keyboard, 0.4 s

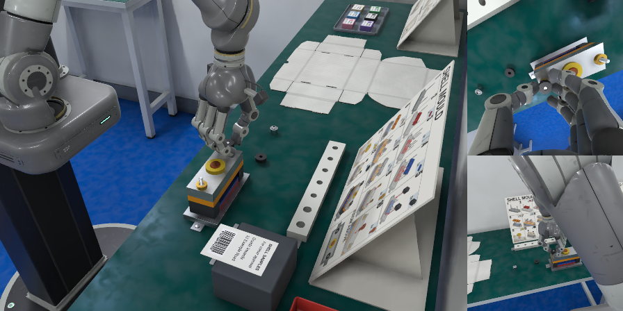R -37 554 768, -7 100 -5, -78 -8 -62, 22, tips 0 -23 175, 30 15 176, 0 22 178, -30 15 176. Camera 670, -3 61 79, 100 5 0

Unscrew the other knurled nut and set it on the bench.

> q51 x15 thumb 0 -2 0 index 0 1 0 middle 0 1 1 ring 0 1 1
